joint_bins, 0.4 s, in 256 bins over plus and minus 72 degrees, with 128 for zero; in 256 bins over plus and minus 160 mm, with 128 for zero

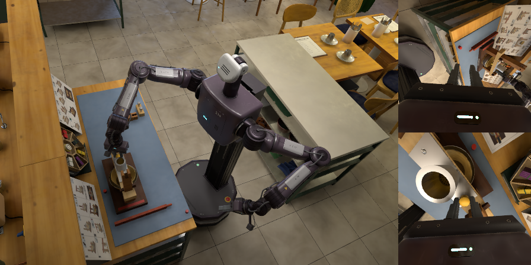R joints 107 30 -118 78 -73 18 -84, 568 -200 197, 0 0 -100, 66 -75 0, 25. L joints 90 128 -103 130 -50 28 -29, 310 350 210, 42 -58 -69, 64 -35 68, 23. Torso joints 738. Base. Camera 866 582 1490, -46 -41 -79, -77 62 13

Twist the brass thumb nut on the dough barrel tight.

128 127 128 128 128 128 212 36 128 128 128 128 128 128 128 54 128 128 128 128
